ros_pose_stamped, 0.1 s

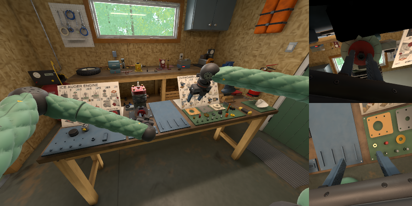R 662 -438 193, 35 0 -94, -1 -100 0, 70. L 753 -98 61, 99 0 -14, 6 90 43, 26. Base. Camera 148 -29 517, 83 -22 -50, -26 -97 0
right_pose: {position: {x: 0.6621, y: -0.4378, z: 0.1934}, orientation: {x: -0.984, y: 0.003, z: -0.177, w: 0.001}}
right_gripper: {position: 0.0700}
left_pose: {position: {x: 0.7528, y: -0.0985, z: 0.0614}, orientation: {x: 0.167, y: 0.738, z: 0.144, w: 0.638}}
left_gripper: {position: 0.0261}
base: {forward: 0.0000, left: 0.0000, turn_left: 0.000}

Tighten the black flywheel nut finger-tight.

right_pose: {position: {x: 0.6625, y: -0.4376, z: 0.1931}, orientation: {x: -0.984, y: 0.003, z: -0.176, w: 0.001}}
left_pose: {position: {x: 0.7535, y: -0.0975, z: 0.0612}, orientation: {x: -0.016, y: 0.755, z: -0.018, w: 0.655}}
base: {forward: 0.0000, left: 0.0001, turn_left: 0.000}
